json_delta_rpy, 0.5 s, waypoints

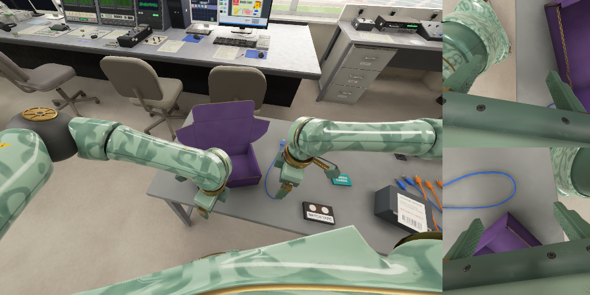R 308 -250 161, -1 0 -100, -85 53 1, 104. L 300 -24 121, 1 1 -100, 78 -63 0, 96. Base. Head -11 53. Camera 127 -14 627, 59 -12 -80, -20 -98 0

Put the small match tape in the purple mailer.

{"right": {"position": {"x": -0.2, "y": -0.9, "z": 0.5}, "rotation": {"roll": 0.0, "pitch": -0.1, "yaw": 0.0}}, "left": {"position": {"x": -0.8, "y": -0.4, "z": 0.3}, "rotation": {"roll": 0.0, "pitch": -0.1, "yaw": 0.0}}, "base": {"forward": -21.8, "left": -79.3, "turn_left": 2.8}, "head": {"pan": 0.3, "tilt": -0.1}}
